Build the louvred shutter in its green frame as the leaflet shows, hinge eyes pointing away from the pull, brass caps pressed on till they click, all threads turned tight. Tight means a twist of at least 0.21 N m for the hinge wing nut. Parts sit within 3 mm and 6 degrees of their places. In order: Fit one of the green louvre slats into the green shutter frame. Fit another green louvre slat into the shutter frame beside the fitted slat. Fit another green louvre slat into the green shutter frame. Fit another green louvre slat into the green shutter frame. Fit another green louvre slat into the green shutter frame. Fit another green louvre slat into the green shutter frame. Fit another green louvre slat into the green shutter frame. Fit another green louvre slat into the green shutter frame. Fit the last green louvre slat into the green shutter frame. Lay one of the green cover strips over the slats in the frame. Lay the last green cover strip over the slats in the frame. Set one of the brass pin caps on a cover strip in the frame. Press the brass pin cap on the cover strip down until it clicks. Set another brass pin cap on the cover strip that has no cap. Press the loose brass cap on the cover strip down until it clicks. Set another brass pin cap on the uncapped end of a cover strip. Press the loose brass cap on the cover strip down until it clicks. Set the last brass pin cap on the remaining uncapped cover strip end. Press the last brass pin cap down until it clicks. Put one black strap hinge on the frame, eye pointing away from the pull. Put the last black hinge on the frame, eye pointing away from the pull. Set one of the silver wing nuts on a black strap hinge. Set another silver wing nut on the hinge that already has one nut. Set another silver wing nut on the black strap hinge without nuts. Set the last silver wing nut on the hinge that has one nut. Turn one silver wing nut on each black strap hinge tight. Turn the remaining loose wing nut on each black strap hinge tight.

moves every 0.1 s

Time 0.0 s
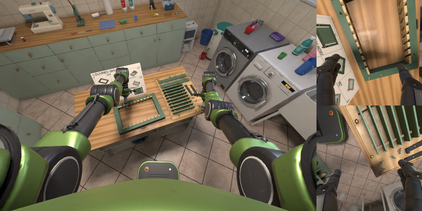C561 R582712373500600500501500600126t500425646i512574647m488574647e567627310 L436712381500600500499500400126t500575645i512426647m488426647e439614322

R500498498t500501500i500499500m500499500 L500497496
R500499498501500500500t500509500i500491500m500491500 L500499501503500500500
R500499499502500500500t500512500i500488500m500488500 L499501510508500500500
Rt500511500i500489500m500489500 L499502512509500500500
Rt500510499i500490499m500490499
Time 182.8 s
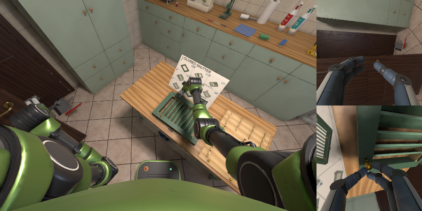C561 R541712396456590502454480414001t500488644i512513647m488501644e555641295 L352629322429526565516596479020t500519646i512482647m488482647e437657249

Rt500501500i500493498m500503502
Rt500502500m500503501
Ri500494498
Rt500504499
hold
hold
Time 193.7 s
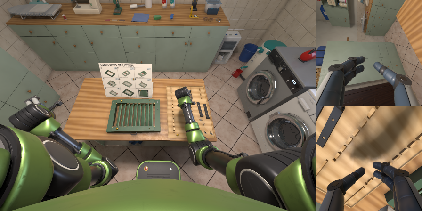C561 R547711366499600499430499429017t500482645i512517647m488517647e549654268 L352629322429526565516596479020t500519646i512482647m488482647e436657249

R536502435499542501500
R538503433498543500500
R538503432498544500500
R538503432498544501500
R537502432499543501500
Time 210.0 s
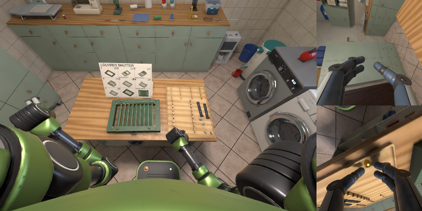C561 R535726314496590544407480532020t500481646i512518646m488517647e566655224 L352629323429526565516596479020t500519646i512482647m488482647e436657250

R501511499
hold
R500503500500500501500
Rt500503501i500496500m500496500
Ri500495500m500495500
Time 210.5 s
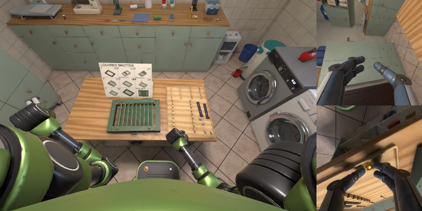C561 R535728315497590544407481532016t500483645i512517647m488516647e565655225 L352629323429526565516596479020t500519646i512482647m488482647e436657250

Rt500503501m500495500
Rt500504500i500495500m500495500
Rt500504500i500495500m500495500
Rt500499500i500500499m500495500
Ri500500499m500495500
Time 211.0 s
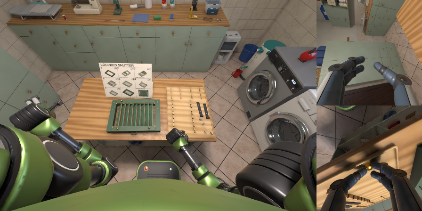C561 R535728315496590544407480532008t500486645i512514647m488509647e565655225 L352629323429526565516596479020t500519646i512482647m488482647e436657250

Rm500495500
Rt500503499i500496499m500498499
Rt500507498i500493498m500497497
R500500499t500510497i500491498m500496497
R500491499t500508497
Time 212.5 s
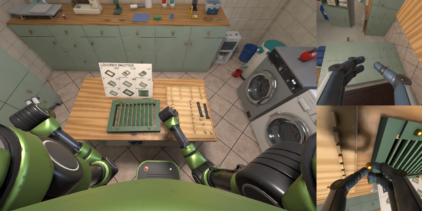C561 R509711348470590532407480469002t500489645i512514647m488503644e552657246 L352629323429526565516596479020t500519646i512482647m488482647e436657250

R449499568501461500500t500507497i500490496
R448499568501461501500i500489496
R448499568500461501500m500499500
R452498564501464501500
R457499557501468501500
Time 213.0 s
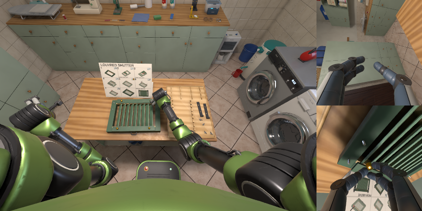C561 R488711374458590512435480426001t500489644i512514647m488502644e538650276 L352629322429526565516596479020t500519646i512482647m488482647e437657250

R469502541501476501500
R481505525501485501500
R492505511501493500500
hold
Rt500503500i500491497m500502501
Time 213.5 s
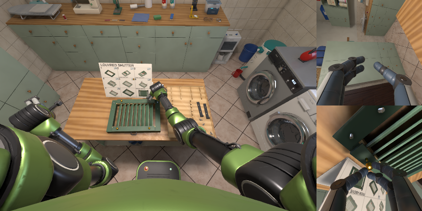C561 R479713385456590503454480413001t500489644i512514647m488501644e531640291 L352629322429526565516596479020t500519646i512482647m488482647e437657249

R500500499500500501500t500501500i500492497m500504501
Rt500501500
Ri500493498m500502501
R501499499t500503499i500494498
hold
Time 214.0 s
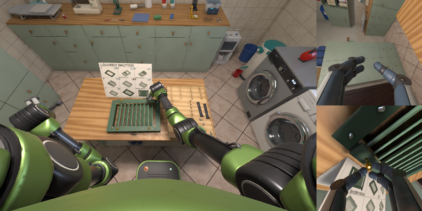C561 R479713385456590503454480413004t500487645i512513647m488505645e531640292 L352629322429526565516596479020t500519646i512482647m488482647e437657249

hold
hold
hold
R502499499
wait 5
R502501499
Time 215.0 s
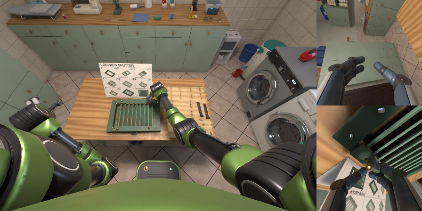C561 R479713385456590503454480413004t500487645i512513647m488505645e531640291 L352629322429526565516596479020t500519646i512482647m488482647e437657249

R502503499
R502505499
R501505499
R501506499
R501506499
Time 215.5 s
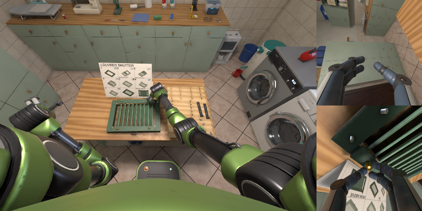C561 R479715385456590503454480413004t500487645i512513647m488505645e531640292 L352629322429526565516596479020t500519646i512482647m488482647e437657249

R501506499
R501504499
R501502498
hold
hold
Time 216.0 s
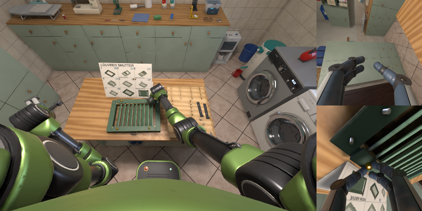C561 R479717385456590503454480413004t500487645i512513647m488505645e531640292 L352629322429526565516596479020t500519646i512482647m488482647e437657249

hold
Rt500503499i500496499
Rt500501500i500499500
Rt500499500i500501500m500501500
Rt500497500i500502500m500503500
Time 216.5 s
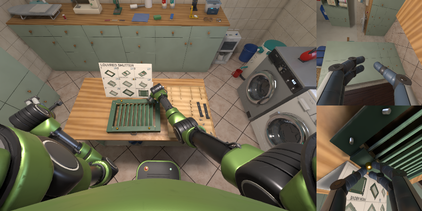C561 R479717385456590503454480413006t500486646i512514647m488505645e531640292 L352629322429526565516596479020t500519646i512482647m488482647e437657249

Rt500496500i500503500m500504500
Rt500495500i500504500m500506501
Rm500510501
Ri500502499m500509501
hold
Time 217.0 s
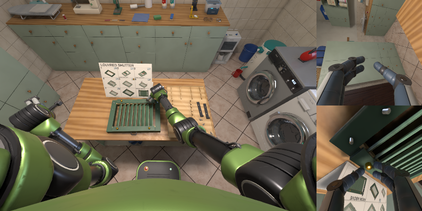C561 R479717385456590503454480413018t500481646i512518647m488515646e531640292 L352629322429526565516596479020t500519646i512482647m488482647e437657249

hold
R501498499m500502500
R501491499
R501484499500500498500
R499484496500499490500
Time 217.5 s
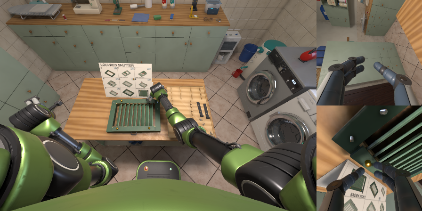C561 R480715385456590503454480413020t500481646i512518646m488518646e531640292 L352629322429526565516596479020t500519646i512482647m488482647e437657249

R497489493499498482500
R495495490499498477500
R494498490499498475500
R494499490499498476500
R495500491499498478500
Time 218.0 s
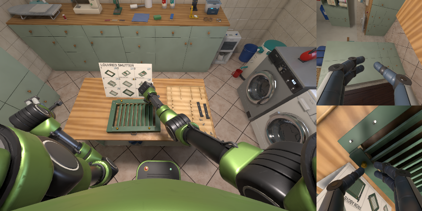C561 R478713381489599500453495412020t500481646i512518646m488518646e522635294 L352629322429526565517596479020t500519646i512482647m488482647e437657249

R498504493499498484500
R500507495500499491500
hold
R501502498
hold
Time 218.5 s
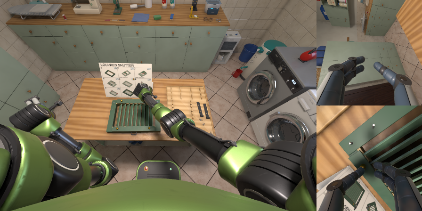C561 R478714380500600501453501412020t500481645i512518646m488518646e516629297 L352629322429526565516596479020t500519646i512482647m488482647e437657249

hold
hold
R501503498
R501506498
R501508498
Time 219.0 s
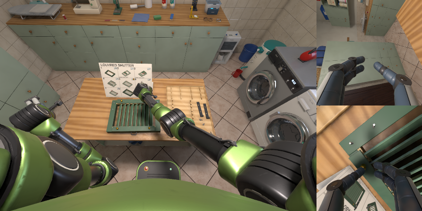C561 R478715381501600501453501412019t500482645i512518646m488518646e515629298 L352629322429526565516596479020t500519646i512482647m488482647e437657250

R501511497
R500513496
R500516495t500498501
R500518494
R499519494t500496503
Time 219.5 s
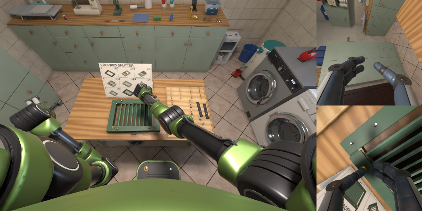C561 R477716383502600503453503412017t500484643i512518646m488518646e513626301 L352629323429526565516597480020t500519646i512482647m488482647e436657251

R499519494
R499519493t500494505
R499520493
Rt500492506
Rt500491506
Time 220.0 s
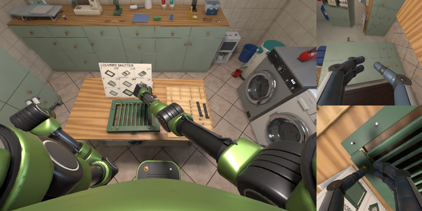C561 R477716384502600504453504412015t500486643i512518646m488518646e511623304 L352629323429526565516597480020t500519646i512482647m488482647e436657252

Rt500489507
Rt500488507
Rt500487507
R499515492t500486506
R499507493t500485506
R502496494496500502500t500483505i500502500m500502500
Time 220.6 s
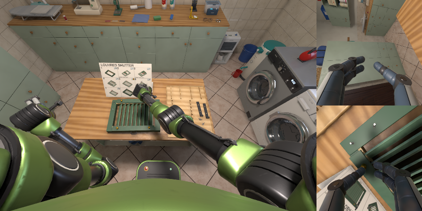C561 R477715383502600503453504412019t500481646i512518646m488518646e513627301 L352629323429526565516597480020t500519646i512482647m488482647e436657251

R509484495496501502500
R528480496497506502500t500487502
R550483493499512502500t500503498
R570492489500517501500t500509496
R579498487500520501500t500510496
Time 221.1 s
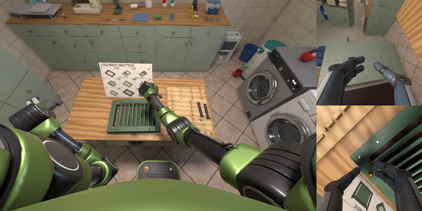C561 R492709378501600500443500418030t500473648i512520646m488520646e525639290 L352629322429526565516596479020t500519646i512482647m488482647e437657249

R581500489500521500500
R580502491500522500500t500503499
R580502492500522499500
R580502491500521499500
R581502490500521500500
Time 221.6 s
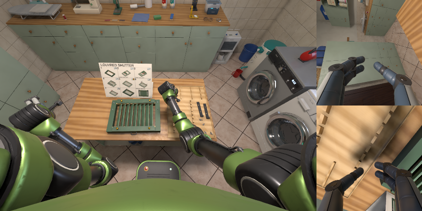C561 R523710375500600500421500438024t500479645i512520646m488520646e540647283 L352629322429526565516596479020t500519646i512482647m488482647e437657249

R581501489500521500500
R581501490500521500500
R581501490499521499500
R581502491499522499500
R580502490500522499500
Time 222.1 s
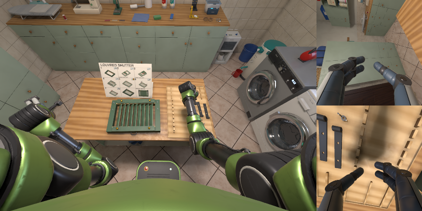C561 R561711372500600500405500469024t500479645i512520646m488520646e551649280 L352629322429526565516596479020t500519646i512482647m488482647e436657250

R575504491500520499500
R566508491500517499500
R547514494500512499500
R526519496500507500500
R510517498
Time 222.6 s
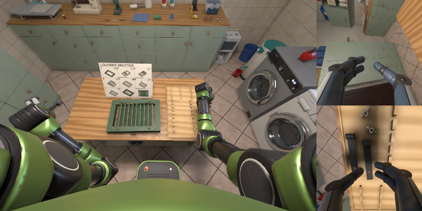C561 R586715369500600500400500492024t500479645i512520646m488520646e558648283 L352629322429526565516596479020t500519646i512482647m488482647e436657249

hold
hold
R500500499
hold
hold
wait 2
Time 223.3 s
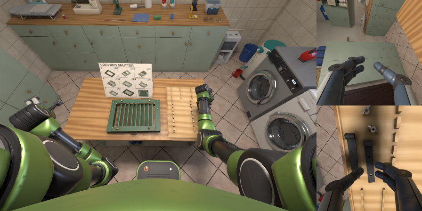C561 R587718369500600500400500493024t500479645i512520646m488520646e559648283 L352629322429526565516596479020t500519646i512482647m488482647e436657249

hold
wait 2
R499507499
R498514499
R498521499501500499500
R499523500
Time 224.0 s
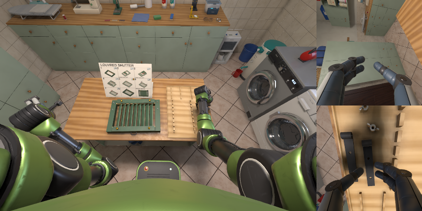C561 R587723369500600500400500493024t500479645i512520646m488520646e559648284 L352629322429526565516596479020t500519646i512482647m488482647e436657249

R500522499
R500518499
R500511499
hold
R500501499
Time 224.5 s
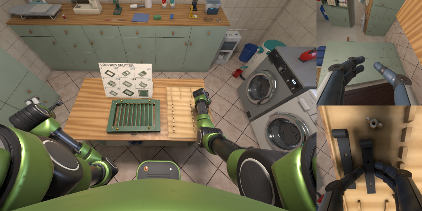C561 R587729369501600500400501493024t500479645i512520646m488520646e559647285 L352629322429526565516596479020t500519646i512482647m488482647e436657249

Rt500504500i500496500m500496500
Rt500505500m500495500
Ri500495500
Rt500505500i500495500m500495500
Rt500499500i500495500m500500501
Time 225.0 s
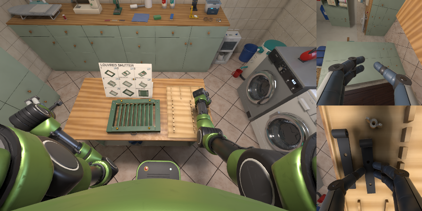C561 R587729369501600500400501493015t500483646i512515647m488516647e559647286 L352629322429526565516596479020t500519646i512482647m488482647e436657249

Rt500502499i500499499m500498499
Rt500505497i500497498m500496498
Rt500506498i500498499
Ri500497499
hold
Rt500502500
Rt500503499i500497499m500497499
R500500499t500504499
R500497499t500505498i500496499m500496499
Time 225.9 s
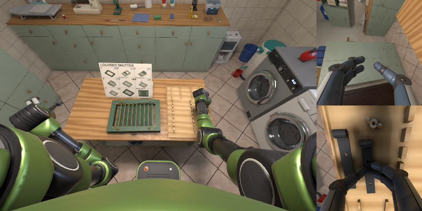C561 R587729369501600500400501493008t500487644i512513645m488513645e559647286 L352629322429526565516596479020t500519646i512482647m488482647e436657250

R500492499m500496499
R500482499t500506498i500496499m500495499
R500471499500501500500t500507497i500495498m500494498
R497457500500504500500t500508497i500494498
R491449501500511501500
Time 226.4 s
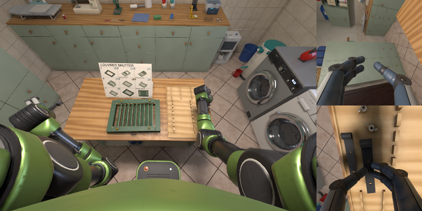C561 R586720369501600500400501495008t500488644i512513646m488513646e558648283 L352629322429526565516596479020t500519646i512482647m488482647e436657249

R476460502500525501500
R462479503501540501500
R451493504503550502500
R448498504507553504500
R448499503514551508500
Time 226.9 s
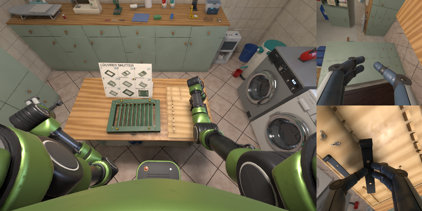C561 R568710371499600507417495555008t500488644i512513646m488513646e554644290 L352629322429526565516596479020t500519646i512482647m488482647e436657249

R451499502520549511500
R454500500521548513500
R455500500519549514500
R457500502513551515500
R457500503506552516500
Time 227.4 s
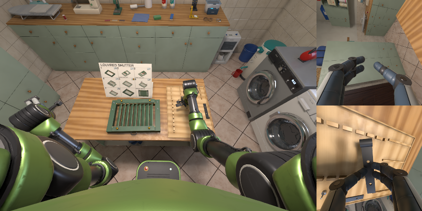C561 R548710373497593536478464591008t500488644i512513646m488513646e551648283 L352629322429526565516596479020t500519646i512482647m488482647e436657250

R458500504498552515500
R458500505491552514500
R456499506483551512500
R454498506478549510500
R451498506477549509500
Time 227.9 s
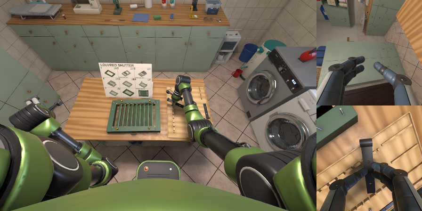C561 R531711375503598521547480586008t500488644i512513646m488513646e548642293 L352629322429526565516596479020t500519646i512482647m488482647e436657249

R449498506481550507500
R449498505488552505500
R449498504495553503500
R453499503499551502500
R459500502500545501500
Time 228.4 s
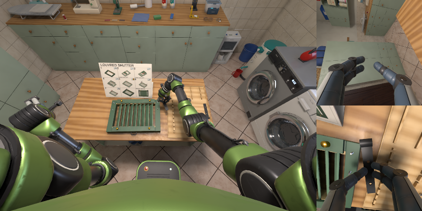C561 R509710376504600500595496532008t500488644i512513646m488513646e542638298 L352629322429526565516596479020t500519646i512482647m488482647e437657249

R471506502501532501500
R484511502501519501500
R494511500
hold
hold
